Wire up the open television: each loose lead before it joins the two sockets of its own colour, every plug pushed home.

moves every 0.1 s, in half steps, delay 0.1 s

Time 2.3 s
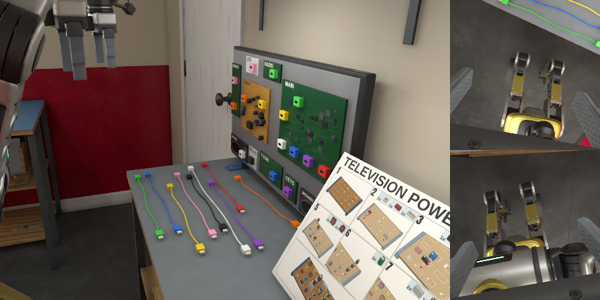C520 R435527425500600500551500414110e441507362 L427532501500600500551500414110e360503506

hold
R500494500 L500494500
R500482500e500482500 L500482500e500482500
R500466500e500464500 L500466500e500464500
R500454500e500456500 L500454500e500456500
R500448500e499456504 L500448500e503458497
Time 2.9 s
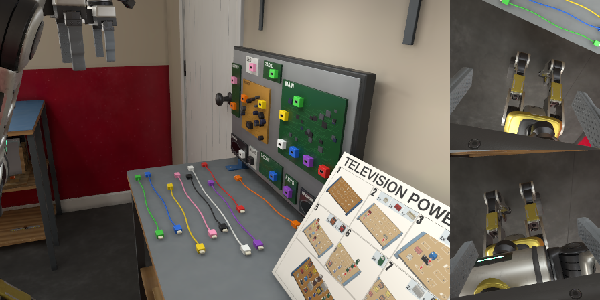C520 R435521425500600500551500414110e440503362 L427526501500600500551500414110e360500506

R500452500e499458502 L500454500e502458499
R500458500e498458501 L500458500e500458500
R500460500e500458500 L500458500e500458500
R500462500e502460499 L500462500e498458501
R500474500e505464495 L500474500e495462503
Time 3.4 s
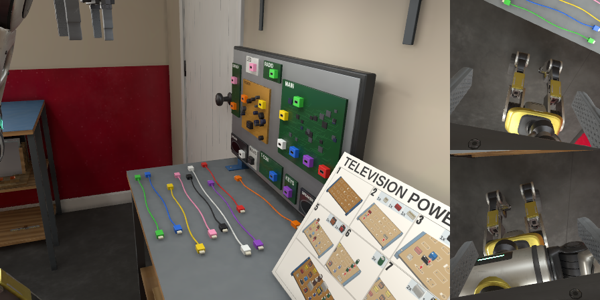C520 R435509425500600500551500414110e440491362 L427514501500600500551500414110e360488506

hold
hold
hold
hold
hold
R537528490505502488460 L513546509508498490460e484514533
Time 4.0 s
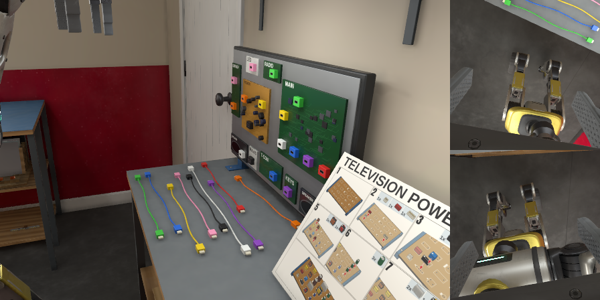C520 R435507425500600500551500414110e441487362 L427512501500600500551500414110e360483506

R578558481511504478460 L524592520517496477460e472532565
R594570479514506474460 L529610523519496472460e473546578
R592570480514506474460 L529606523519496472460e484550573
R588572481512504474500 L529604523519494470500e493552566
R588572481511504472500e537564451 L529604523519494470500e498552556
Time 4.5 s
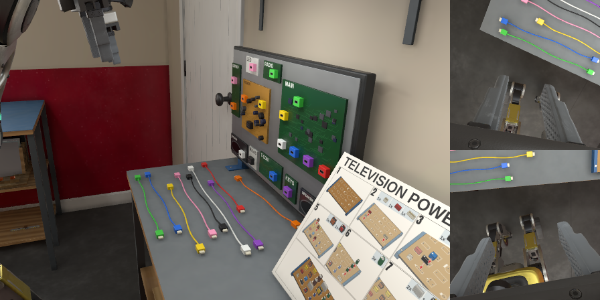C520 R453521421518598509547499412070e447495350 L432533505518597514554502416030e355492521

R586574479513506472500 L529606523519494472500e504546545
R584574480514506474500 L527604524519496472500e508534529
R582576480512506474500 L527602522519496472500e513524519
R580578481511506472500 L525604522519496472500
R578582481513506472500 L527604524519494472500e542542524
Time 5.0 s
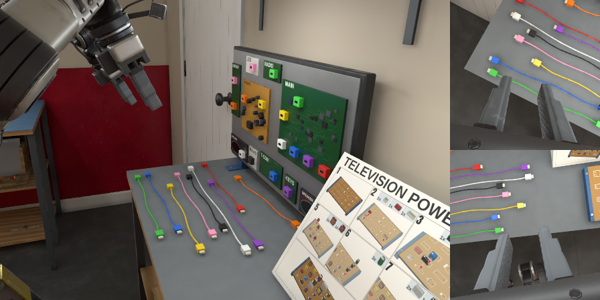C520 R476541415542589518543498410030e454513336 L440562512542585532559502419030e357503532

R572584483514506474500 L525598522518494474500e552562532
R566586484514506474500 L521580517515496477500e549566528
R560588486512506474500 L516560514512498482500e538550519
R549590489512504474500 L508534508508498490500
R537586492512504476500 L503514505
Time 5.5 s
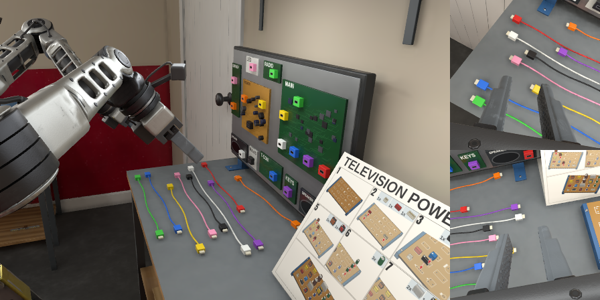C520 R495564411563573525538499407030e455533326 L446585516557569545562500421030e368516538

R521566494509504481500e496552486 L501502502502500499500
R512542497505502488500 L501500502
R506522498
hold
R500500500500502500500
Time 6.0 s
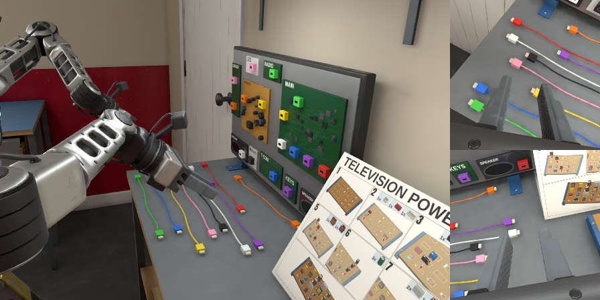C520 R501579410574562528536500407030e453544322 L446587517558567546562500422030e370518538

hold
hold
B501500500
B510500500
B524500500
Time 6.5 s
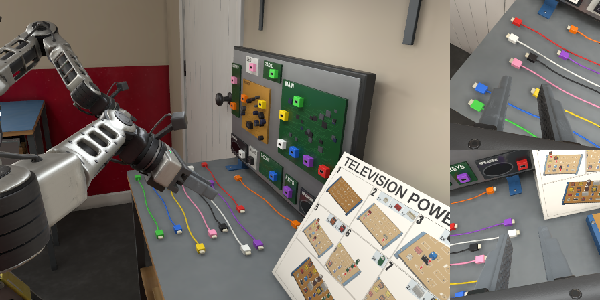C520 R501579410574562528535500406030e454543323 L447587517558567546562500422030e370518538

B539500500
B547500500
B546500500
B535500500
B519500500
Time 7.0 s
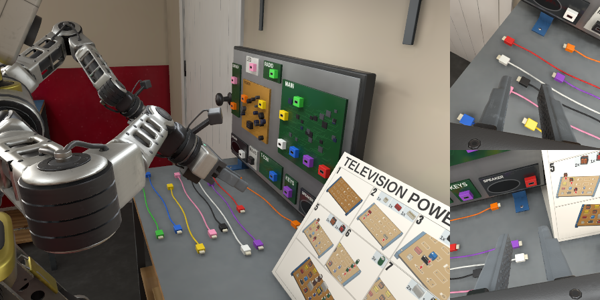C520 R518580420574562527535500406030e471543333 L464587527558567546562500422030e387518548

hold
hold
hold
hold
hold
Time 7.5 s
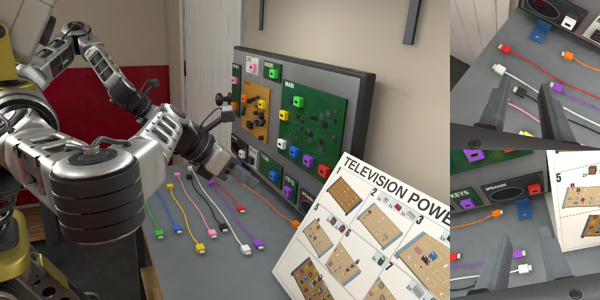C520 R522579422574562527535500406030e475543335 L467587529558567546562500422030e391518550

hold
R539516508 L512518515500484500500
R579534516 L527538532498468501500
R596544518 L533546539498462501500
R593540516 L531544537498460501500
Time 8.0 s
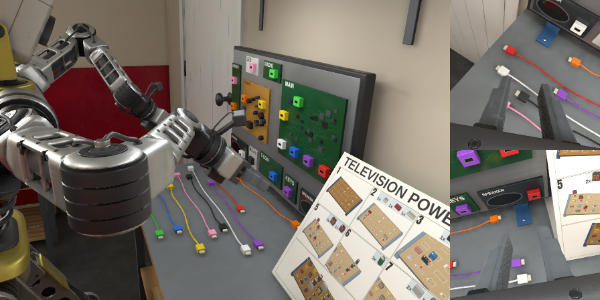C520 R530583424574562527535500406030e477542338 L470591533552567552571500429030e397520549

R583536517 L528542536498462501500
R574536515 L530544535498462501500
R557532505 L530544535498462501500
R540524495 L528544536498462501500
R525512485 L528542534498462501500
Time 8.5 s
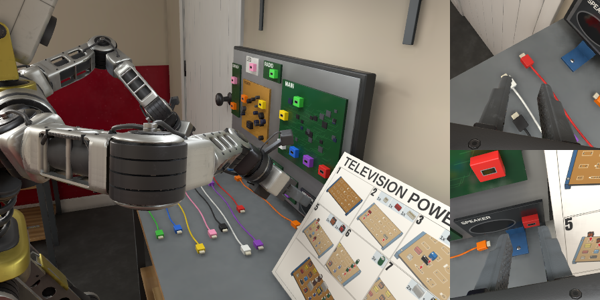C520 R551593427574562527535500406030e485541347 L478603543530569566591500460030e412529544

R517504477 L528544534500462500500
R513502470 L530544533500462500500
R511502470 L530542533498462501500
R509502473 L529542532498464501500
R505498478 L526538528498468501500
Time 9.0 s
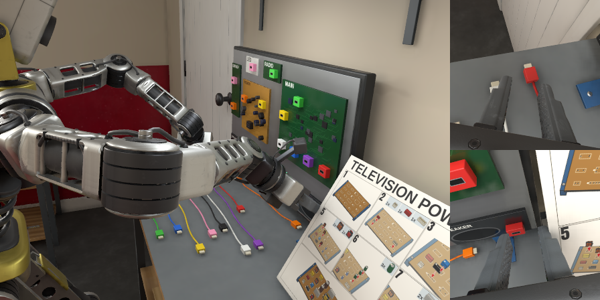C520 R556594421574562528535500406030e483543344 L486615552503570571600500495030e425542536

R490490486 L520528520499476498500
R472476497 L511516511499486498500
R455464502 L506506507
R447460504
R457466503
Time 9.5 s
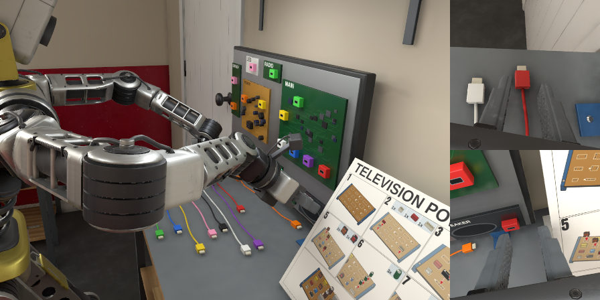C520 R551590418574562527535500406030e479544339 L490622557490571570599500515030e431552528

R476480502
R490492501
hold
hold
R501500502
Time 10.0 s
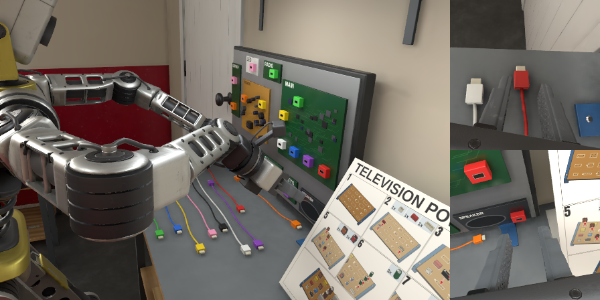C520 R545585419574562527535500406030e477544337 L491622557490571570599500514030e431552528

L499502502
L494514516
L489528528501498502500
L490530525
L496522516
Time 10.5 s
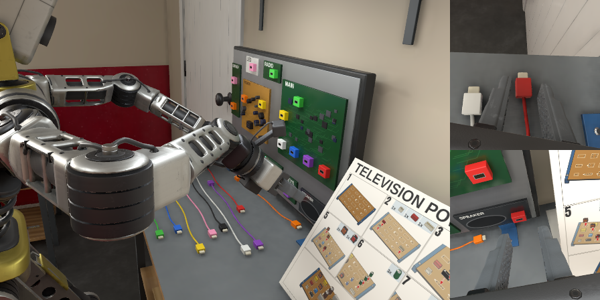C520 R545585419574562527535500406030e477544337 L489626561489571570599501515030e431554528

L500512508
hold
L500502500
L500500500500500500470
hold
hold
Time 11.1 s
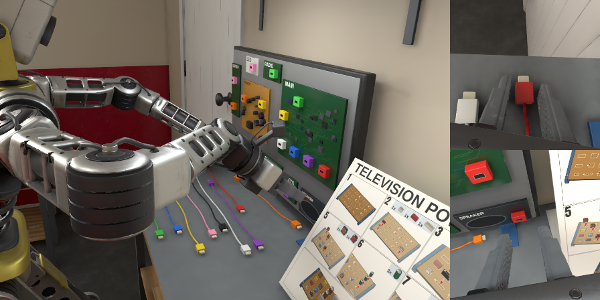C520 R545585419574562527535500406030e477544337 L489628562489571570599501515030e431556528

hold
R499502502
R493508514500506500500 L499492498500502500500
R487516530501514502500 L499484496
R479528553501524504500 L501478496500508500500
R473540569501530504500 L505476495500516500500
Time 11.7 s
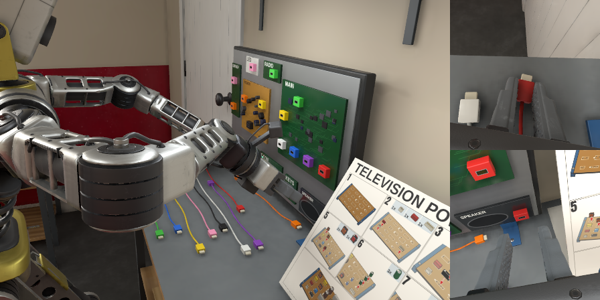C520 R543587422575562524530500405030e480542341 L489626562490571570599501514017e430555529

R470548581499536504500 L505482495500526500500
R466548583499538504500e566488648 L505490495500534500500
R463548586501538504500e550500654 L504496493500538500500e467484540
R463548585501538504500 L504498493500538500500
R463550586502538506500 L506496492500538500500
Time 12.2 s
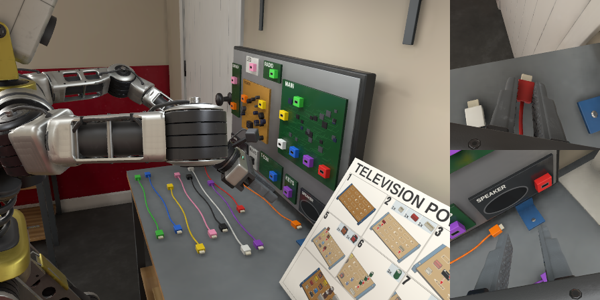C520 R535599443576565499498501400030e498539376 L490622560508570571599501488017e425548537

R461548587502538506500 L506496492500538500500
R461548587502538506500 L504498491498538501500
R461548587501538504500 L504496491498538501500
R461548587501536504500 L504496491500538500500
R461546585501534504500 L506496490499538498500e462500529
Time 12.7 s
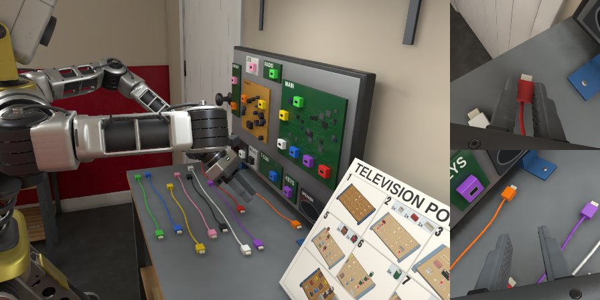C520 R525612466568568473462501408030e497550414 L491621558532571563589501454017e416544544

R467540571501530504500 L503498489500538500500e458506530
R475530554501522504500 L503498489500538500500e458506528
R487516530502512501500 L503496489500538500500e463496522
R497506513502504499500 L503496489500536500500
R501502504 L502496491500528500500
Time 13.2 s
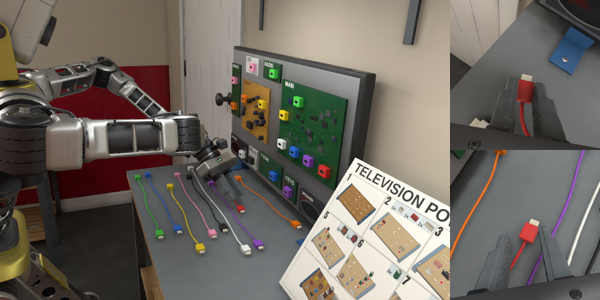C520 R517621483557571458440500420030e483560438 L492620555552571547567500426017e406544551

L500498494500520500500e476506513
hold
L500500500500504500500
Le493508504
hold
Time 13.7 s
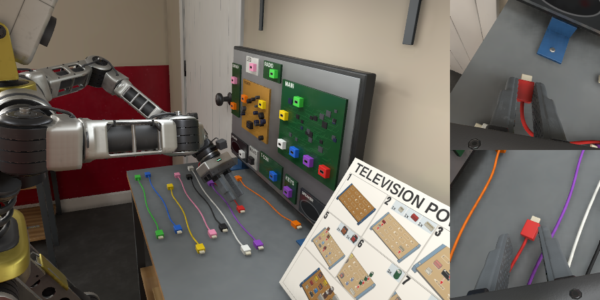C520 R517622483557571458440500420030e483561438 L493620553560571538554501416017e402544553

hold
hold
R508512490500512500500
R515526479500520500500
R515528479500516500500
